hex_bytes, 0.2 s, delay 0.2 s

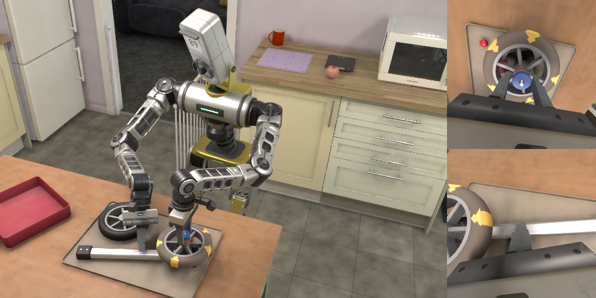R -225 1072 992, 8 76 -64, -99 0 -13, 0. L -87 1003 986, 0 100 -1, -35 -1 -94, 43. Base. Camera 1118, 2 56 83, 100 -4 0

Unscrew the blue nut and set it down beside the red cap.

800800800800800800FFF8058097FA7EF7E4D379B6800800800
